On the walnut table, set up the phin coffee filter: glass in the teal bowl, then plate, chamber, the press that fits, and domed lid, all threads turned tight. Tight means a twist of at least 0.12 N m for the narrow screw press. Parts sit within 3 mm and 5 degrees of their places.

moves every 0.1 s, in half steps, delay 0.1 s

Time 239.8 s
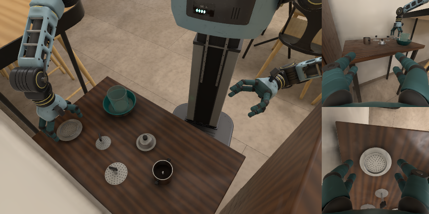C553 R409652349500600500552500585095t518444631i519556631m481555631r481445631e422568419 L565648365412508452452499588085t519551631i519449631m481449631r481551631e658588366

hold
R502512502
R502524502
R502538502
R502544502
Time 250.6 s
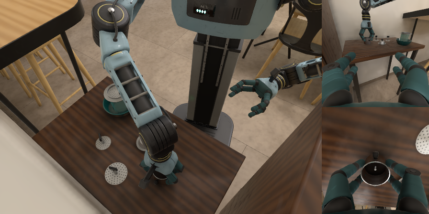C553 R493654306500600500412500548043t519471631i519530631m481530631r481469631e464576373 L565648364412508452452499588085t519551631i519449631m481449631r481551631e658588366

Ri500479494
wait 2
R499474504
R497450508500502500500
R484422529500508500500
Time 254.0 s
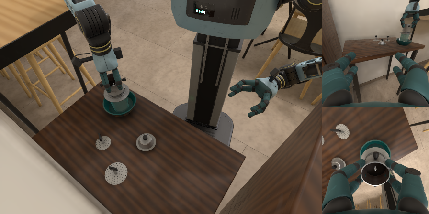C553 R453627374500600500469500595041t519471630i519529631m481530631r481470631e420564442 L565648364412508452452499588085t519551631i519449631m481449631r481551631e658588366

R502510500
R502516502
R502518502
R502516502
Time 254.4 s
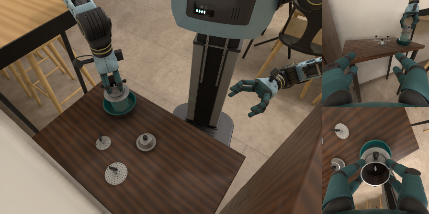C553 R453629374500600500469500595041t519471630i519529631m481530631r481470631e420564442 L565648364412508452452499588085t519551631i519449631m481449631r481551631e658588366

R500510502
hold
hold
hold
Rt499507499i501489498m501488498r501512498
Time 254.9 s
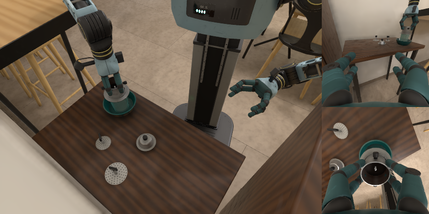C553 R453631374500600500469500595042t519471630i519530631m481530631r481469631e420565441 L565648364412508452452499588085t519551631i519449631m481449631r481551631e658588366

R500498502t500501500i500501500m500500501r500501500
Rt500498500i500502500m500502500r500498500
Rt500496500i500504500m500504500r500496500
Rt500492500i500507500m500507499r500492500
R502494502t500491500i500508500m500508499r500492500e500492500 L496498503
R502476502t500494500i500506500m500505500r500495500e500488502 L476494503500502500500
R499456494500496500500i500502500m500502500 L448490505500506500500
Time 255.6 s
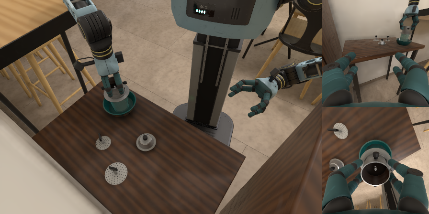C553 R453631374500600500469500595056t519464631i519536631m481537631r481463631e420565441 L564648364412508452452499588085t519551631i519449631m481449631r481551631e658588366

R487440465500474500500 L411482511500510500500
R474436433500448500500m500499500 L377476517498516500500
R464456406500420500500 L356470524498522500500
R461482392500402500500t499506500i500494500m500494500r500506500 L345468530500526500500
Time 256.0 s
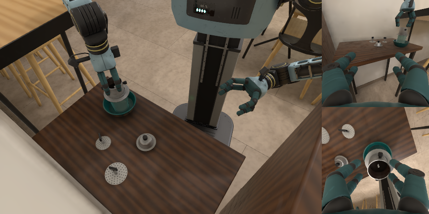C553 R452623369500600500458500591061t519461631i519539631m481539631r481461631e420561438 L552646366410508456456499590085t519551631i519449631m481449631r481551631e655594364

R460506389500390500500t499513500i500488500m500488500r500512500e515480407 L343464534500528500500e423584468
R463520392498384500500i500488500m500488500r500512500e519488408 L344464538500530500500e410584466
R466542404498382500500t500512500i500488500m500488500r500512500e520502416 L346464540498530500500e398580466
R470566419496384501500t500511500i500488500m500488500r500512500e520516426 L348466540498528500500e388572467
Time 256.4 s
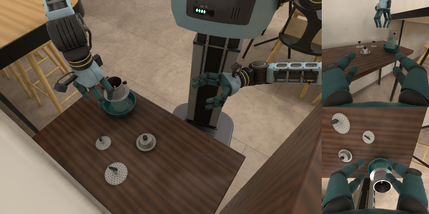C553 R445622351500600501415500553043t518471631i519530631m481531631r481469631e422557423 L527641371405507469469499595085t519551631i519449631m481449631r481551631e643608360

R480592446496392501500t500501500i500497499m500498499r500503499 L353468535498526500500e380560466
R488604471496404501500t500505498i500490497m500490497r500510497 L363472530500522500500
R495596491498428500500t500504500i500495500m500495500r500505500 L381478519500518498500
R500576500498454500500t500503501i500496501m500497501r500504501 L403486512
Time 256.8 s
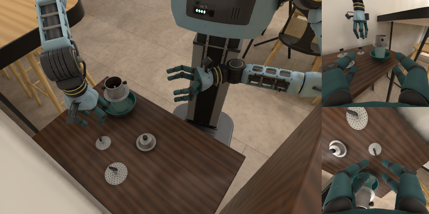C553 R441634340500600501400501494027t518478630i519521630m481522630r481478631e425561413 L502636377402506482482500598085t519551631i519449631m481449631r481551631e625619355

R502548502498476500500t500502501m500498501r500501501 L430492504
R502528502t500503500i500494499m500495499r500506499 L454496500
R502512502498496500500t500509497i500485495m500485495r500515495
Rt500501500i500501500m500500501r500500501 L490500499
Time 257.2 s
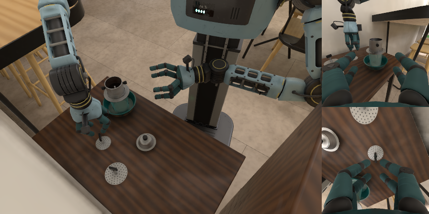C553 R441644340501600501404501474018t518482631i519517631m481517631r481483631e425565411 L488635378401507487487500599085t519551631i519449631m481449631r481551631e612622353

Rt500498501i500504501r500496501 L498500500
hold
Rm500504501
hold
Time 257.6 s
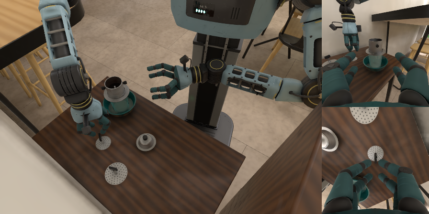C553 R441645340500600500404501473015t518484631i519515631m481516631r481485631e425565411 L487635378401507487487500599085t519551631i519449631m481449631r481551631e610622353

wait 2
L506500501
hold
L506500501
hold
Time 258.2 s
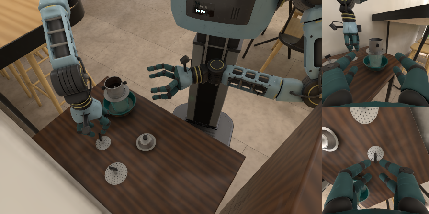C553 R441645340500600500404500473017t518483631i519516631m481517631r481483631e425565411 L487635378401507487487500599085t519551631i519449631m481449631r481551631e611622353

hold
hold
R502516502500496500500
R502532502500494500500
R502538502500494502500
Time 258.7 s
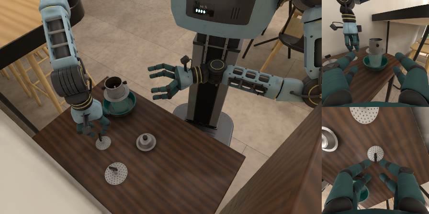C553 R441646340501600500404501472017t518483631i519516631m481517631r481483631e425565411 L487635378401507487487500599085t519551631i519449631m481449631r481551631e611622353

R502534502
R502522502
hold
hold
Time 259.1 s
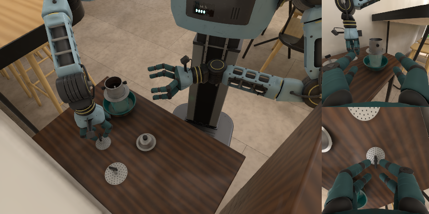C553 R441652340500600500405500470017t518483631i519516631m481517631r481483631e425567409 L487635378401507487487500599085t519551631i519449631m481449631r481551631e611622353

Rt500505500i500495500m500495500r500505500
hold
Rt500506500m500495500
Rt500506500i500495500m500495500r500505500
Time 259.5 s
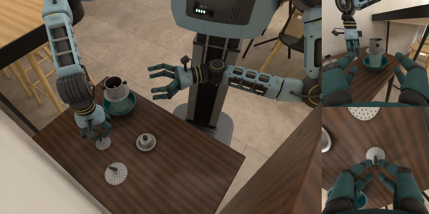C553 R440652340500600500405500470009t518487631i519513631m481514631r481487631e425568409 L487635378401507487487500599085t519551631i519449631m481449631r481551631e611622353

Rt500505500i500495500m500495500r500505500
Rt500506500i500495500m500495500
Rt500501500i500501500m500495500r500505500
R502498502i500501499m500495500r500505500
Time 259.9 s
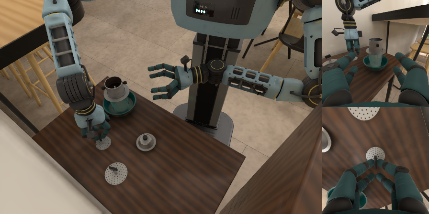C553 R441652340500600500405500470003t518491632i519510632m481508631r481491631e425568409 L487635378401507487487500599085t519551631i519449631m481449631r481551631e611622353

Rt500507497i500490496m500492497r500507497
Rt500518491i500473486m500478486r500522487
Rt500526484i500462474m500466473r500534474
Rt500528481i500460469m500464469r500536470
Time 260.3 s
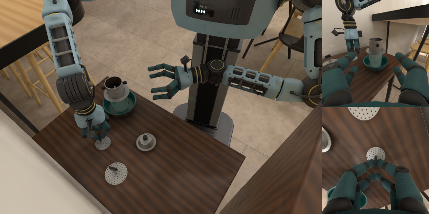C553 R440652340500600500405500470000t518493631i519509631m481505631r481495630e425568409 L487635378401507487487500599085t519551631i519449631m481449631r481551631e611622353

Rm500465470r500535471
Rm500465471
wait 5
R504498501
hold
hold
hold
R502476500
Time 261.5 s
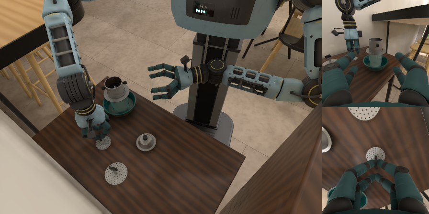C553 R441652340500600500405500470000t518494631i519509631m481504630r481495630e425568409 L487635378401507487487500599085t519551631i519449631m481449631r481551631e611622353

R502452500
R502416502500498500500
R503390504500494500500 L500500502
R503372504500492500500e497454519 L484504498
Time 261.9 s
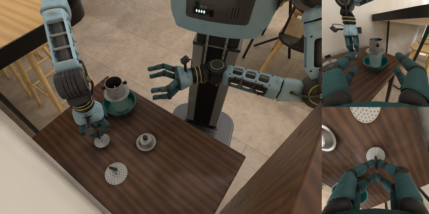C553 R441646340500600500405500470000t518494631i519509631m481504630r481495630e425566411 L487635378401507487487500599085t519551631i519449631m481449631r481551631e611622353

R505366509500490500500e497452523 L461510495
R511372533502488500500e493456537 L428520490
R517386560502488500500 L401524488
R525414589502486500500 L389524485
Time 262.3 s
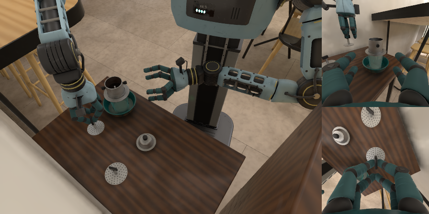C553 R441625341500600499406499465000t518494630i519509631m481504630r481495630e424558416 L482637377401507487487500599085t519551631i519449631m481449631r481551631e606624353

R532438613502486500500 L387518488500500500500
R536456626502486500500 L401512488
R539466630502488500500 L420506489
R538478624504490499500 L442504492
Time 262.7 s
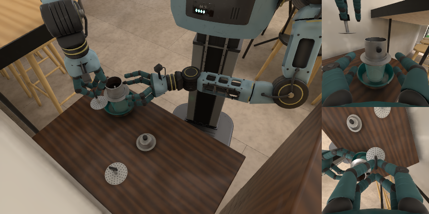C553 R445613357499600499409499458000t518494630i519509631m481504630r481495630e421557430 L464640375401507487487500599085t519551631i519449631m481449631r481551631e590626357

R536492610504492499500 L461500495t500495500i500507500m500507500r500493500
R525508579504494499500 L479500497t500489500i500513500m500513500r500487500
R517520548 Lt500489500
R510522525 Lt500489500i500512500m500512500r500488500
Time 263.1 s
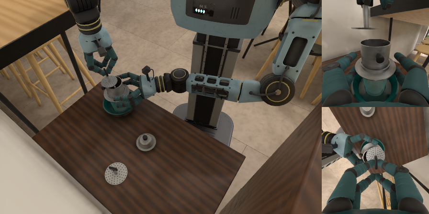C553 R451611375499600499411499454000t518494630i519509631m481504630r481495630e420562445 L455641374401507487487500599076t519546631i519454631m481454631r481546631e582625359

R505516509t500526483i500460469 Lt500489500i500512500m500512500r500488500
Lt500489500i500511500m500499500r500500501
Lt500494499i500511499m500513499r500486499
Lt500483496i500529493m500532493r500467493
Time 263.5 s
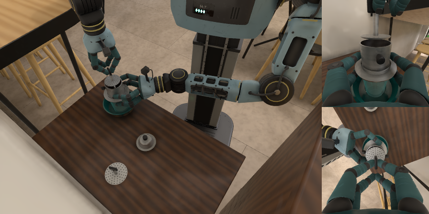C553 R452614378500600500412500453000t518494631i519509631m481504630r481495630e420564447 L455641374401507487487500599055t519536632i519464631m481460631r481540631e582625358

Lt500473491i500545482m500548483r500452482
Lt500472491i500545481m500548482r500452482
hold
Li500545481
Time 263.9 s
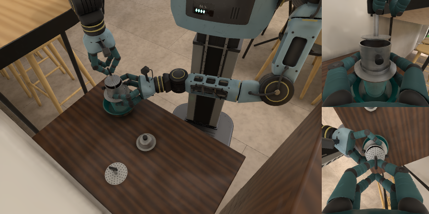C553 R451614378500600500412500453000t518494631i519509631m481504630r481495630e420564447 L455641374401507487487500599052t519533630i519465631m481462631r481538631e582625358

hold
R504500501
R504504501
R504510501
R504516501
R504522501
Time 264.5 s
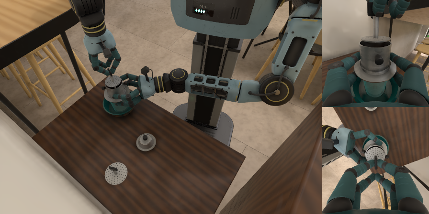C553 R452615378500600500412500453000t518494631i519509631m481504630r481495630e420564447 L455641374401507487487500599052t519533630i519465631m481462631r481538631e582625358

R504526501
R502530502
R502530502
R502528502
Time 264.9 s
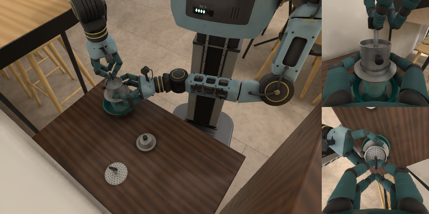C553 R452620378500600500412500453000t518494631i519509631m481504630r481495630e420565447 L455641374401507487487500599052t519533630i519465631m481462631r481538631e582625358

R504524501
R504516501
hold
R502502502
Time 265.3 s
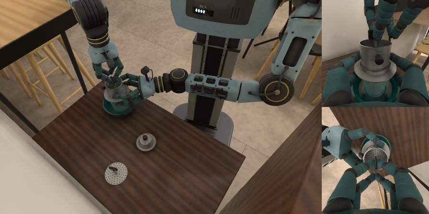C553 R452624378500600500412500453000t518494631i519509631m481504630r481495630e420566447 L455641374401507487487500599052t519533630i519465631m481462631r481538631e582625358

hold
hold
R508502503500550500500
R517502506500598500500 L500498502
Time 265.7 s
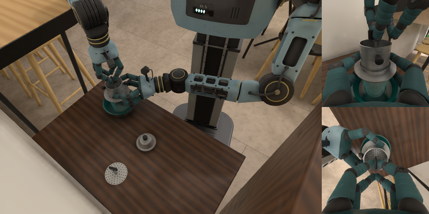C553 R452624378500600500411500454000t518494631i519509631m481504630r481495630e420566447 L455641374401507487487500599052t519533630i519465631m481462631r481538631e582625358

R523502505500638500500e501494492
R526502500500654500500e498486488 Lt500474493
R525502494500660500500
R525502488500660498500
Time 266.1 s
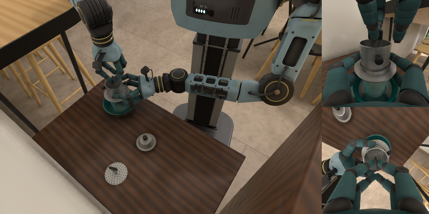C553 R455624378500600500403500525000t518494630i519509631m481504630r481495630e420565446 L455641374401507487487500599052t519533630i519465631m481462631r481538631e582625359

R520502485500660498500
R518502481500662498500
R511502478502662500500
R507502477502662498500e501488467
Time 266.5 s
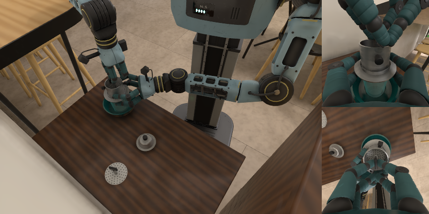C553 R458624375500600499459500591000t518494631i519509631m481504630r481495630e420563442 L455641374401507487487500599052t519533630i519465631m481462631r481538631e581625359

R501502476500662500500t501526484i499460468e500488474
R497502476500662500500e501488478
R491502479500662500500
R488502484500652500500t500520489i499467478m500472480r500528480
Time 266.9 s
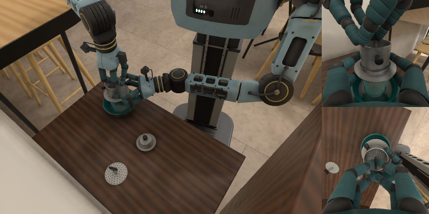C553 R458624371500600500546500589000t518494631i519509631m481504630r481495630e420561437 L455641374401507487487500599052t519533630i519465631m481462631r481538631e581625359

R490502489500606500500t500507497i500488495m500489495r500510495
R497502496500544500500t500499500i500501500m500501500r500499500
R509500507498468500500t500497500i500503500m500503500r500497500
R516500514498406500500t500495500i500505500m500505500r500495500
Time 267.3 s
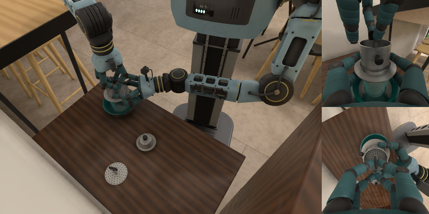C553 R456624369500600500584500555002t518492631i519510631m481506631r481493630e420561436 L455641374401507487487500599052t519533630i519465631m481462631r481538631e582625359

R517498520500368500500t500483499i500517499m500516500r500485500e499502510
R513498522500352500500t500482499i500514500m500516500r500485500e500500514
R510498525500346500500t500488500i500509500e501502518
R506498525500344500500t500497500m500507500r500493500e499506524
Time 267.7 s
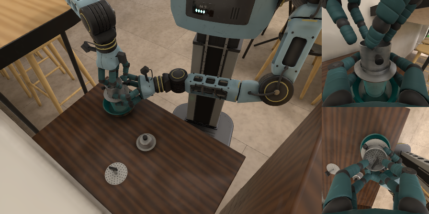C553 R458624372500600500529500596031t518476630i519523631m481519631r481481631e420562438 L455641374401507487487500599052t519533630i519465631m481462631r481538631e581625359

R500498526500342500500e500508528
R493498525500342500500
R489498522500342500500
R484500518500344500500
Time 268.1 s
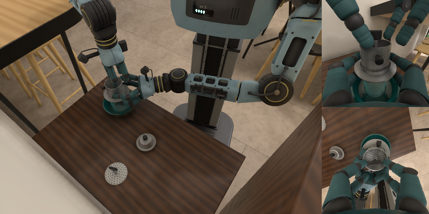C553 R458624376500600500444500583032t518475631i519524631m481524631r481476631e420563442 L455641374401507487487500599052t519533630i519465631m481462631r481538631e581625358

R482500513500344500500
R479498509500344500500t500504500i500495500m500496500r500504500
R478498503500342500500
R480498499500350500500t500504500m500496500
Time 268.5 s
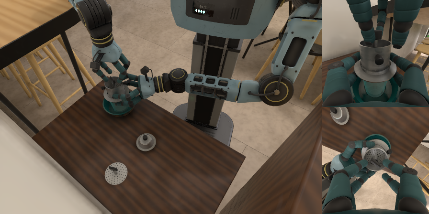C553 R454624378501600500400500510029t518477631i519522631m481522631r481477631e420565446 L455641374401507487487500599052t519533630i519465631m481462631r481538631e582625358

R488500500500392500500t500504500i500495500m500496500r500504500
Rt500504500i500495500m500496500r500504500
R500498500498476502500t500504500m500496500
Rt500504500i500495500m500496500r500504500
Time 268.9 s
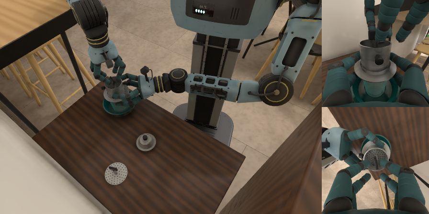C553 R452624378501600500411501454018t518482631i519517631m481518631r481482631e420566448 L455641374401507487487500599052t519533630i519465631m481462631r481538631e582625358

Rt500504500i500495500m500496500r500504500
R502500502500500500500t500504500i500495500m500496500
Rt500504500i500495500m500496500r500504500
Rt500504500i500495500m500496500
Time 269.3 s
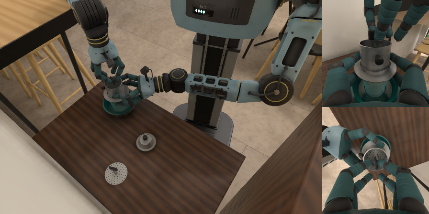C553 R452624378500600500412500453009t518487631i519512631m481514631r481486631e420566448 L455641374401507487487500599052t519533630i519465631m481462631r481538631e582625358

Rt500504500i500501500m500496500r500504500
R504498501t500504501i500501500m500498501r500504501
Rt500504500m500502500
Rt501500500r500504500
Rt500499500m500502500r500505500
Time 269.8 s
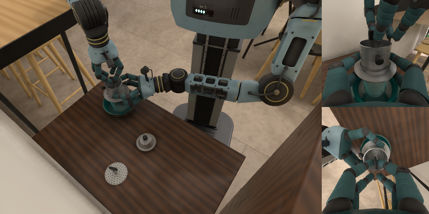C553 R452624378500600500412500453004t518491631i519512631m481510631r481490631e420566448 L455641374401507487487500599052t519533630i519465631m481462631r481538631e582625358

Rt500506497i500490496m500490496r500508496
Rt500517492i500475487m500474487r500522487
Rt500526484i500463474m500463475r500532475 Lt500475494
Rt500527482i500461470m500464472r500533472
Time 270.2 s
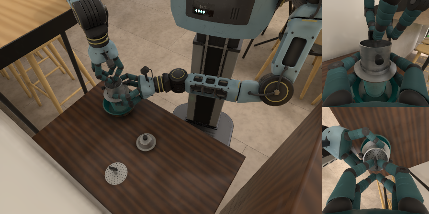C553 R452624378500600500412500453001t518493630i519510631m481507630r481496629e420566448 L455641374401507487487500599052t519533630i519465631m481462631r481538631e582625358

R507498503500526500500t500522486i500466476m500469478r500529478
R515498504500574500500t500519489i500469480m500473482r500526482e501494496
R521498503500618500500t500517490i500472482m500475484r500523484e499490494
R526498500500644500500t500516491i500474484m500477486r500521486
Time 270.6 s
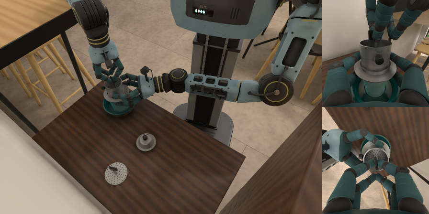C553 R452624378500600500406500465000t518494630i519510631m481506629r481497629e420566447 L455641374401507487487500599052t519534630i519465631m481462631r481538631e582625358

R526500496500654500500t500515492i500475485m500478487r500520487
R525500492500658500500i500476487m500479488r500519488
R522500487500660500500t501514493i500477487m500480489r500519489
R520498483500660500500r500518489e500484470
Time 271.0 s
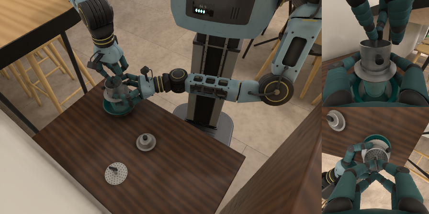C553 R456624378500600500411500545000t518494630i519510631m481506629r481496629e420564445 L455641374401507487487500599052t519534630i519465631m481462631r481538631e582625359

R515498480500660500500i500478488m500481489 Le497494492
R511498476500660500500
R505500475500660500500
R499500476500660500500t500513494m500481490r500517490
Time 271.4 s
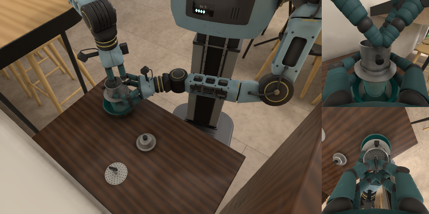C553 R458624374500600500480500598000t519494630i519510631m481506629r481496629e420562440 L455641374401507487487500599052t519534630i519465631m481462631r481538631e581625358

R493500479500660500500
R489500481500660500500
R488500488500630500500t500507497i500489495m500490495r500509495
Rt500501500i500501500m500500499r500501500
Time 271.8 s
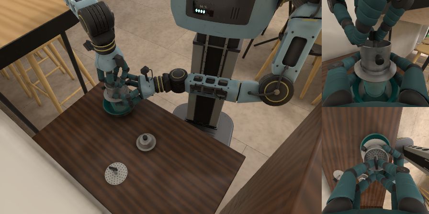C553 R457624370500600500564500577000t519493630i519510631m481506630r481496629e420562437 L455641374401507487487500599052t519534630i519465631m481462631r481538631e581625358

R502498502498504500500t500498500i500502500m500502500r500498500e502494500
R514498510498434500500t500496500i500504500m500504500r500496500
R518496516498384500500t500488500i500510500m500510501r500488501
R517498522500358500500t500482500i500514500m500514501r500484501
